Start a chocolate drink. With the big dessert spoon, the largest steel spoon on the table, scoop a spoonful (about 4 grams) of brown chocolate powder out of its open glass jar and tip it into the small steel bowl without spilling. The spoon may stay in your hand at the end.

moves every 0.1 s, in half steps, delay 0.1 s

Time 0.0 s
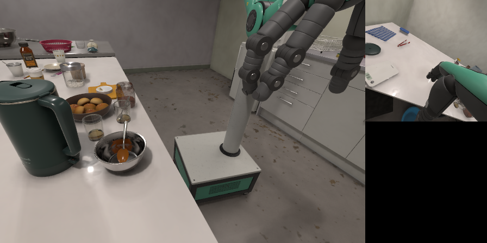C533 R543519308500600500403500474119t521486652i530630654m506630655

hold
Ri499500500m500498500
Ri497500500m500476498
Ri494500500m501446482
Ri493500499m502433454
Rm502450448
Rm502478462
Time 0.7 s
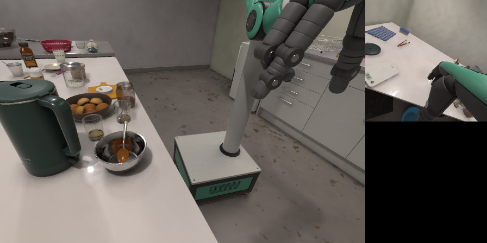C533 R543520308500600500403500474090t521486652i523627654m507566624

hold
Rm501498492
Ri499499500m500499494
R494502503499498502500t500506501i499494500
R484508512499494502500t500511501i500489500
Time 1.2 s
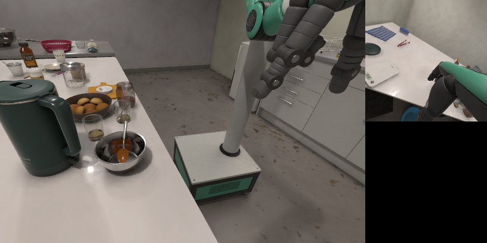C533 R543519308500600500404500474082t521486652i522623655m509554594

R466518525497486505500t500513501i500491499
R447528537493478508500t500513500
R435536548492472510500t500512500i500495499
R424540554491468511500t500513500i500490500
R420542559490466510500t500513500i500487500
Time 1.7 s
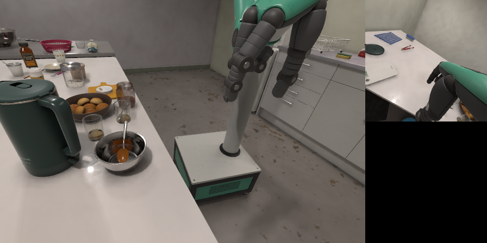C533 R530526318494600494411492456056t522506653i522610655m508554593

R419542560488468509500t500512500i500488500
R420542559488468509500t500510500i500488500
R422544560488468509500t500509500i501488500
R421544561486468508500t500509500i501488500
R421544564486470508500t500509500i501488500
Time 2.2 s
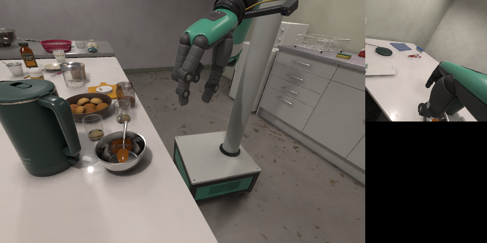C533 R508538333489597481430478432029t522522653i522590655m508554593

R423546565484470509500t500509500i500495500
R425546566482472508500t500510500i501495500
R427544567480474507500t500501499i500496499
R431544567480476507500t501509498i502486497m500500497
R439544565480480507500t500503500i500499500m500501500
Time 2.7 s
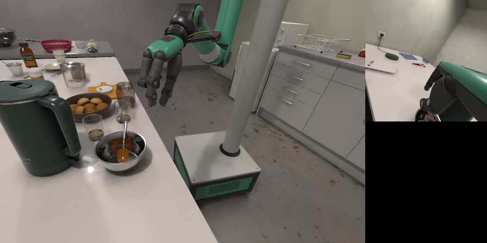C533 R487550351489592462453461421013t522533653i523580654m508554593

R450540562478484506500t500507499i500496499m500500499
R458538559478488506500t501515496i502489496m500500497
R465536556477492508500t499498501i499503501m500500501
R473534554477494508500t500503500i500498500m500500499
R480534553477498508500t499492503i498511503m500500503
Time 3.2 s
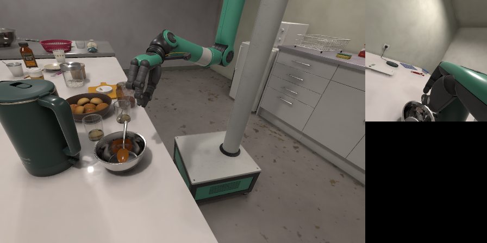C533 R474560367489581442466442426000t522543651i524572653m508554591

R485532549476502510500
R489532544478506511500
R492530539478508511500
R494530536481508510500t500499500
R492530532483510511500
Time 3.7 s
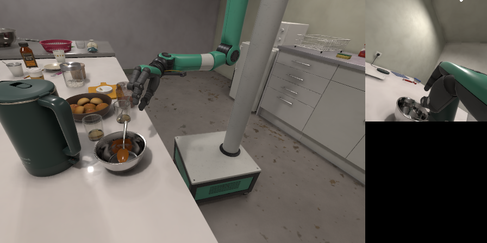C533 R470568379480565427470425442009t521538653i523579655m508554593

R489530528483512511500
R487534523484512509500
R482538520485512510500
R482536513487510511500
R484534505490510510500
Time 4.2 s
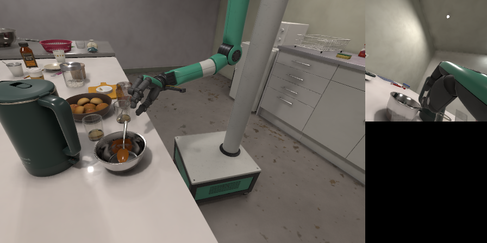C533 R466577386466550421472414457009t521537653i523579655m508554593

R488526498493508508500
R491516495495504504500
R496508498
hold
hold
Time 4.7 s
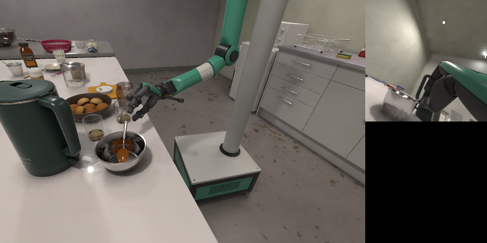C533 R463582385460544420475411463009t521537653i523579655m508554593

R499500497
R497502494
R494506490
R490510485
R487512482
R488512480
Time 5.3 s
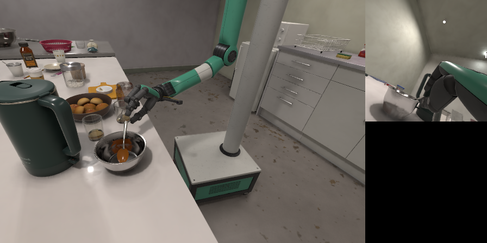C533 R462583383460544420475411463009t521537653i523579655m508554593

R489512478
R490512481
R491508484
R494506490
R497504494
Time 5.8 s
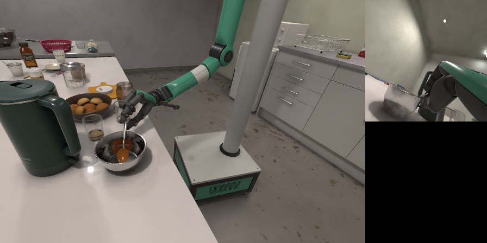C533 R459587378460544420475411463009t521537653i523579655m508554593

hold
hold
Rt500503500i500499500
Rt500505500i500496500
Rt500505500
Rt500505500i500496500
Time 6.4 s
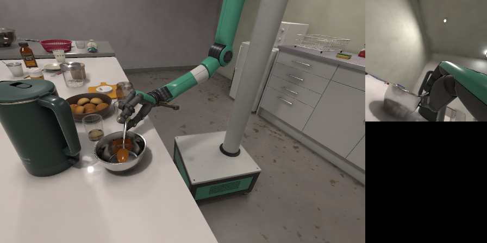C533 R459587377460545420475411463005t521540653i523577655m508554593

Rt500505500i500496500
Rt500505500i501496500
Rt500505500i501496500
Rt500505500i501496500
Rt500505500i500496500
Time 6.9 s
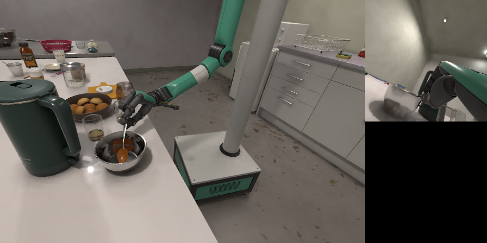C533 R459587377460545420475411463000t522547653i525571655m508554593

Ri500496500
Rt500501500i500499500
Rt500504498i500496498m500500499
Rt501508497i501493497m500499496
Rt501510496i502492497
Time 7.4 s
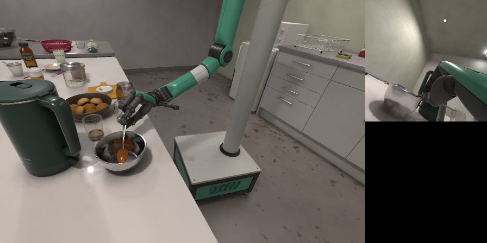C533 R459587377460545420475411463000t521550653i524569655m508554593

Rt501509497m500500496
Rm500500496
Rm500500496
Rm500500496
hold
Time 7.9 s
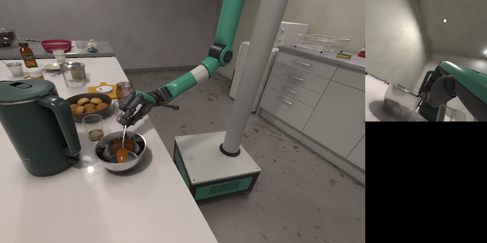C533 R459587377460545420475411463000t522551653i525569655m508554586

R500498500t501511496i501489496m500500496
R500488500t502519492i502481492m500501497
R500472500t503527488i504474488m500501497
R498448504502498501500i505474488m500501498
R496426507504498500500t504526489m500501498
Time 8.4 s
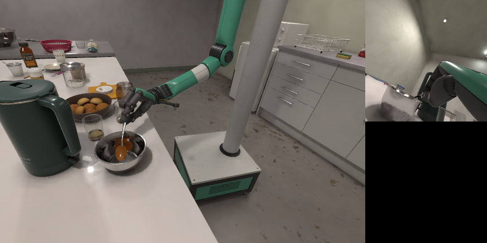C533 R459583377460545420475411463000t521552652i525568654m509555581

R496412511506498501500m500501498
R494406519505498503500
R493410533506500501500
R491414545506500501500
R488426559506500501500
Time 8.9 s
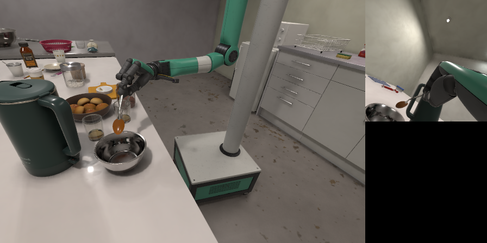C533 R457559383461550423476413456000t521552652i525568654m509556579

R484442571508500502500
R485460581510502503500
R483472589510504503500
R482482591510504503500
R482490591510504503500
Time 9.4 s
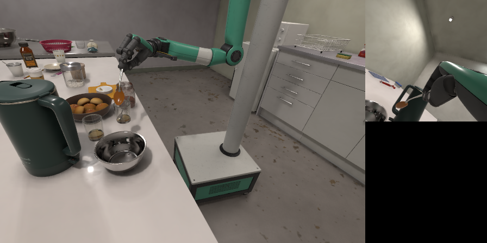C533 R453546405458555428478417449000t521552652i525568654m509556579

R484492592511504501500
R485492594511506501500
R485492594510508503500
R484492592510508503500
R484494592511506501500t506525489
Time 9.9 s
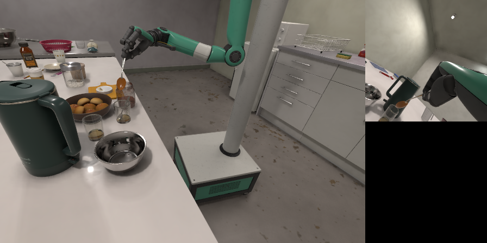C533 R448544432453561436476421443000t521552652i525568654m509556579

R483492593511508501500
R485494594509508500500
R485498590508508502500
R484506578506506501500
R489512562504506500500
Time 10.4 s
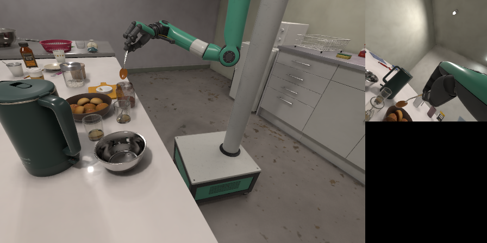C533 R444543457448565444473426439000t521552652i525568654m509556579

R492516539
R497516519502502501500
hold
hold
R498500499
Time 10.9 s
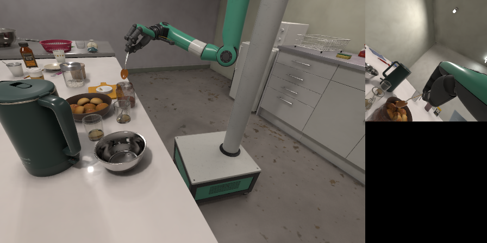C533 R443546465446565447472427438000t521552652i525568654m509556579

hold
R500502500503500499500
R500512496505498498500
R499526490507494499500
R498542487512494500500
R499552486515494497500
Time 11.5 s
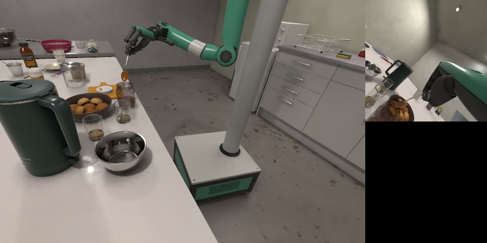C533 R443549464448568448473429435000t521552652i525568654m509556579

R499552486514496496500
R497548485513498498500
R499542486510500499500
R499542490507500499500
R500540491
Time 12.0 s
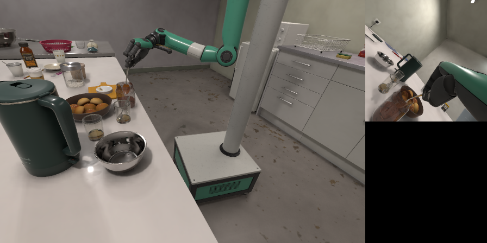C533 R442563460451575455473438426000t521552652i525568654m509556579

R499536490500500500500
R498530487498500499500
R497524485497500501500
R500514484497500501500
R501508487
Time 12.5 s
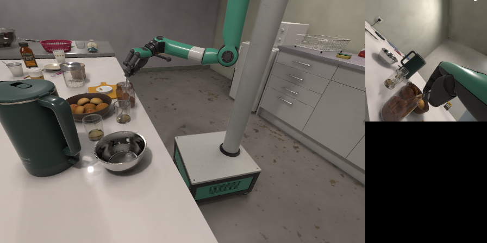C533 R442572457451575455474438426000t521552652i525568654m509556579

R500504488
R498504487498500499500
R498502487497500501500
R498502492497500501500
R501504498490500501500
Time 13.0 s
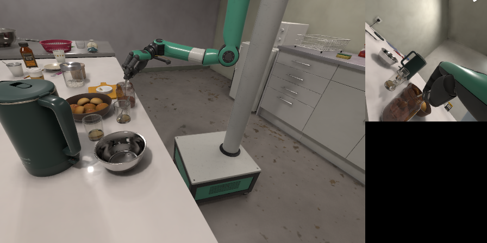C533 R441574453450574454474437427000t521552652i525568654m509556579

R502504505483500502500
R503508515477500504500
R502508522473500503500
R502506522473500503500
R502502522475500504500
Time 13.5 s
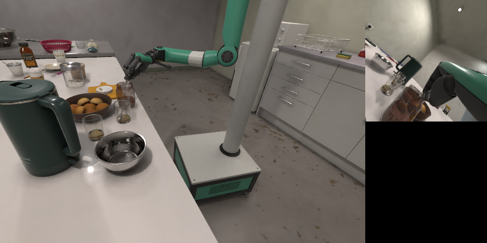C533 R442575455449564443475425439000t521552652i525568654m509556579

R502500522473500503500
R502498522473500503500
R504500523473500503500
R503500524473500503500
R504502523471500502500
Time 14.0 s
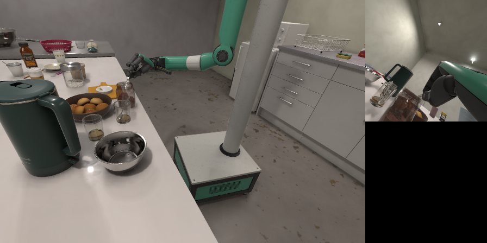C533 R442574461447545429478411460000t521552652i525568654m509556579

R502502522470500504500
R502506522469500503500
R504508523469500503500
R504508523470500504500
R501504519475500504500
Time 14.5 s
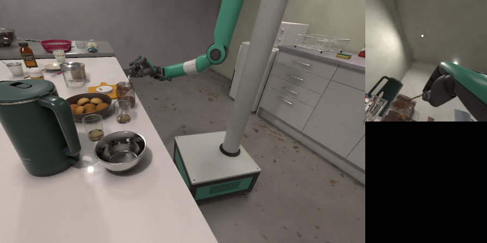C533 R443574467445521419482403487000t521552652i525568654m509556579

R501494514480500503500
R502486513486500501500
R501480510488500500500
R500478509490500501500
R501484507493500501500t507525489i505474488
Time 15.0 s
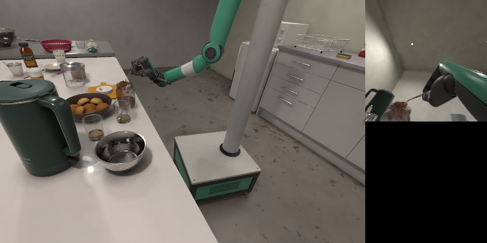C533 R444572471445504417484401506000t521552652i525568654m509556579

R502488505
R502494501497500501500
R500498500
hold
hold
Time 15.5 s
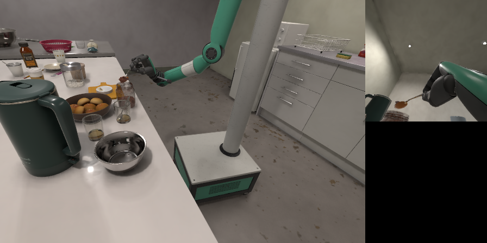C533 R444569473445501417485402509000t521552652i525568654m509556579

hold
hold
hold
hold
R501494498
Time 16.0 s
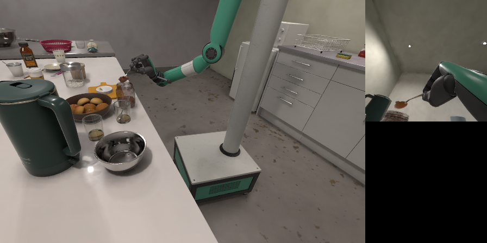C533 R444569473445501417485402509000t521552652i525568654m509556579

R500486496
R502480483500498500500
R506478469
R509482450500498500500
R512490433498496499500
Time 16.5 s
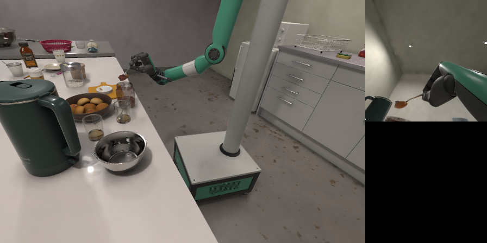C533 R444565469446501416484402509000t521552652i525568654m509556579

R514496421
R517500416500496500500
R519500412500496500500
R517500411498496499500
R517500411500496500500
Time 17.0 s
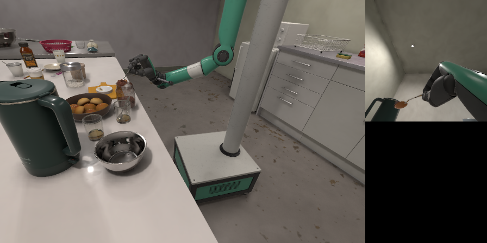C533 R448564447449501414483402509000t521552652i525568654m509556579

R518500414500496500500
R518500414500496500500
R516500413500496500500
R516500413500494500500
R517500411
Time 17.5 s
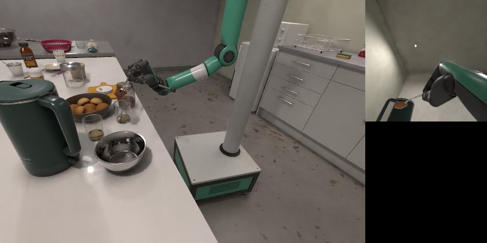C533 R453564423452501413482402508000t521552652i525568654m509556579

R515498410502496501500
R514496412504494502500
R516496413504494500500
R516498413507496499500
R513504418509496500500
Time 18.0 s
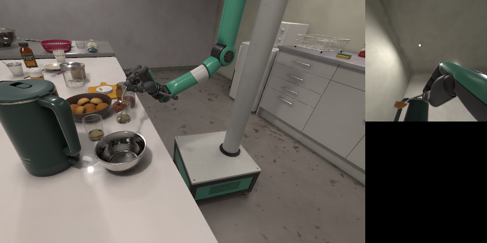C533 R458563398456503410482402506000t521552652i525568654m509556579

R512514429509496500500
R509526450
R503530470503498499500
R500526484
R498516495502498501500
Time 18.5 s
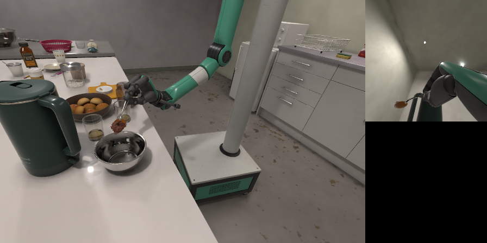C533 R461568382458508410482402500000t521552652i525568654m509556579

R500510500
hold
hold
hold
hold
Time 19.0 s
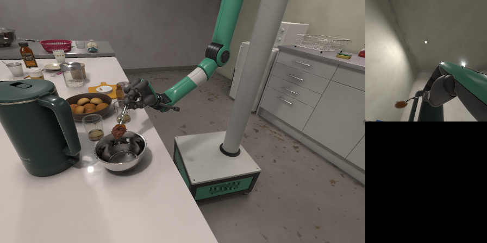C533 R460571381458508409483402499000t521552652i525568654m509556579

hold
hold
hold
R500500496507498499500
R499504493516498500500
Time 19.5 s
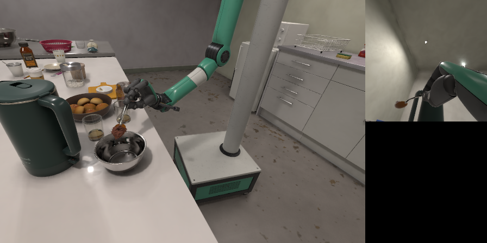C533 R460571381458509409483402499000t521552652i525568654m509556579

R499504493522498501500
R498506492525498500500
R496506491522498501500
R496510491520496502500
R496510491520494502500
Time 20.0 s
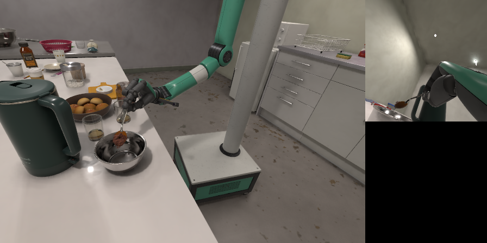C533 R460573379460526412483404479000t521552652i525568654m509556579

R494508490520494502500
R495504488520494502500
R495500488520494502500
R495496488522494501500
R496492486522494501500
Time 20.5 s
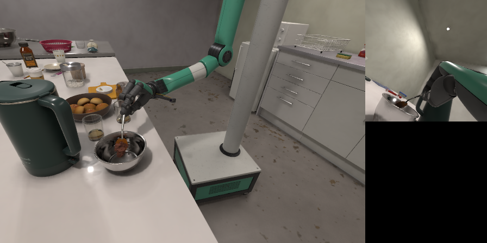C533 R459576376464542416486409460000t521552652i525568654m509556579

R497490485521494503500
R498488483523492504500
R499486481525492505500
R498484478526494503500
R501482473528494504500
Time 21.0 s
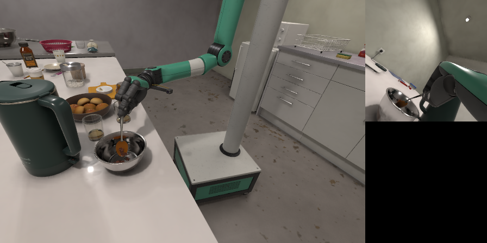C533 R458574372468559426492420440000t521552652i525568654m509556579

R502480471531494506500
R502482476528494506500
R502486480522496505500
R500492488
hold
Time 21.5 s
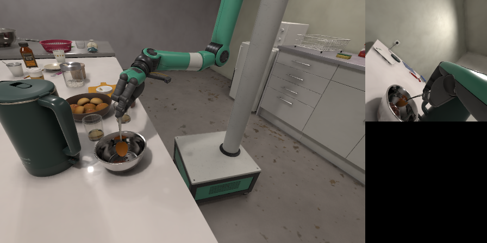C533 R458570365468574441499438422000t521552652i525568654m509556579

hold
hold
hold
hold
R501490503
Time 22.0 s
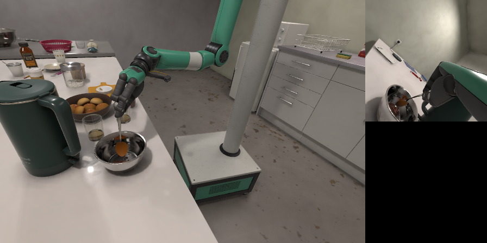C533 R458570365468575442499438421000t522552652i525568654m509556579

R499478506498500499500
R498464512494500499500
R497456514494500499500
R497456514494500499500
R498460512495500497500
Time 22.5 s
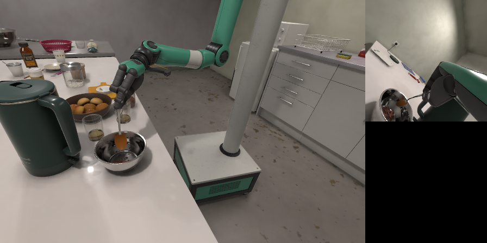C533 R458562367469573439499436423000t522552652i525568654m509556579

R499472511496500498500
R499482506
R499492502
hold
hold
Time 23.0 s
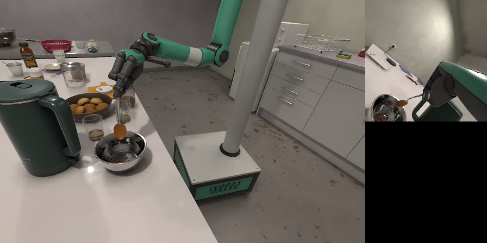C533 R457556369470572437498434425000t522552652i525568654m509556579

hold
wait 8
Rt506524489i505475488
Rt507523490
hold
Rt507523489
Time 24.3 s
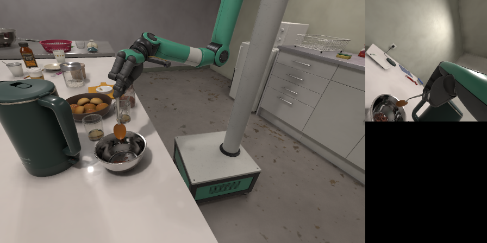C533 R457556369470572437498434425000t522552652i525567654m509556579

hold
Ri505476488
hold
Rt506523489i505478489
hold
Rt506523489
Ri505479490
Rt506522490
hold
Ri505480490
hold
Rt506521490i505481491
hold
Rt505520490i503479489
Ri493481489
Rt502517491i493487493
Ri503483491
Ri505483492
Rt506516493i498486493
Rt505508496i494495498
hold
Ri496495497
Ri498492495
Rt507505497i499491495
Ri499492496
Ri499493497
Ri498495497
hold
Rt506505498
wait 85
Rt506504498
done
